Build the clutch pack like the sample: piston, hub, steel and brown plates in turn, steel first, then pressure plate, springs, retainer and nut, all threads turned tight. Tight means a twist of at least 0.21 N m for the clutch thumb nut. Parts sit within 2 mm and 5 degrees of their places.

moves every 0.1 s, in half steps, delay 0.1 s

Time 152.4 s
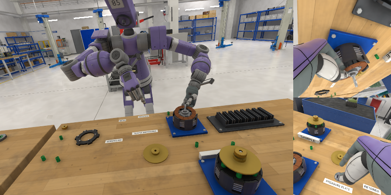C524 R490568394537593503507500400009t515529624i515564626m506544574r490540566e398537439 L542588408446495416513401498000t516461625i516443626m507455562r490457556e592542516

Lt500502500i500498500
Lt500503500i499496500
hold
Li499497499
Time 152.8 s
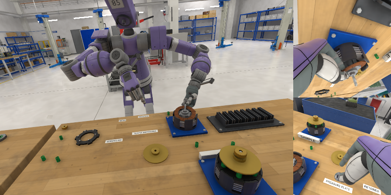C524 R490568394537593503507500400009t515529624i515564626m506544574r490540566e398537439 L542587408446495416513401498002t516464625i516440626m507455562r490457556e592542516

Li500498499
L500500502
L505500512
L510500521
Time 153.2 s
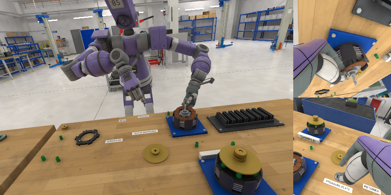C524 R490568394537593503507500400009t515529624i515564626m506544574r490540566e398537439 L543587409446495416513401498003t516465625i516439624m507455562r490457556e592540516

L513498527i500499501e511462511
L513494527t500502500i500501501m500501505r500502504e513454511
L513484527t499502500m500501504r500503506e513446509
L512474523m500501508r500502508e513436505
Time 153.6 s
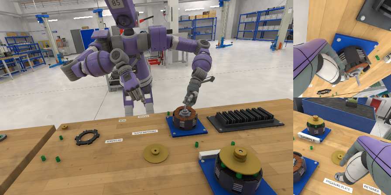C524 R490568394537593503507500400009t515529624i515564626m506544574r490540566e398537439 L546586415446495416513401498004t516466625i516438626m507456566r490459559e595531519

L512470517498502498500m500500505e510442503
L507474509498504496500r500500504e506464503
L505478506498506496500m500500502
L507476505498506496500m500500502
